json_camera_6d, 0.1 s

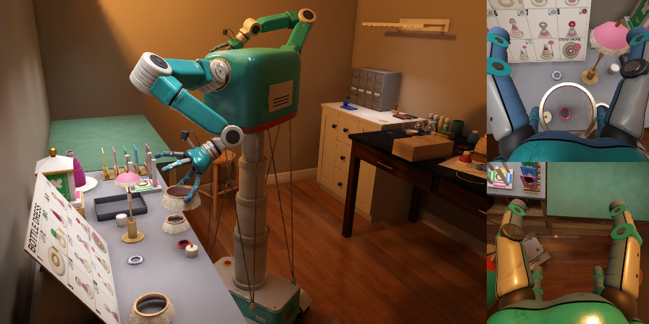R -103 -492 1938, -68 72 13, 20 1 98, 126, tips 0 -73 123, 72 0 123, 0 72 123, -72 0 123. L -208 51 1155, -80 59 -10, -59 -75 30, 126, tips 0 87 114, 86 0 114, 0 -76 119, -77 0 119. Base. Camera 664, 1 -94 -34
{"right": {"position": [-0.103, -0.492, 1.938], "rotation": [-0.704, -0.694, 0.149, 0.200, 0.007, 0.980], "gripper": 0.126, "thumb": [0.000, -0.073, 0.123], "index": [0.072, 0.000, 0.123], "middle": [0.000, 0.072, 0.123], "ring": [-0.072, 0.000, 0.123]}, "left": {"position": [-0.208, 0.051, 1.155], "rotation": [-0.097, -0.298, -0.950, -0.592, -0.749, 0.296], "gripper": 0.126, "thumb": [0.000, 0.087, 0.114], "index": [0.086, 0.000, 0.114], "middle": [0.000, -0.076, 0.119], "ring": [-0.077, 0.000, 0.119]}, "base": [0.000, 0.000, 0.000]}

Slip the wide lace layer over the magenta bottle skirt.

{"right": {"position": [-0.103, -0.492, 1.937], "rotation": [-0.704, -0.694, 0.149, 0.200, 0.007, 0.980], "gripper": 0.126, "thumb": [0.000, -0.073, 0.123], "index": [0.072, 0.000, 0.123], "middle": [0.000, 0.072, 0.123], "ring": [-0.072, 0.000, 0.123]}, "left": {"position": [-0.244, 0.038, 1.195], "rotation": [-0.209, -0.303, -0.930, -0.512, -0.776, 0.368], "gripper": 0.126, "thumb": [0.000, 0.087, 0.114], "index": [0.087, 0.000, 0.114], "middle": [0.000, -0.069, 0.122], "ring": [-0.069, 0.000, 0.122]}, "base": [0.000, 0.000, 0.000]}
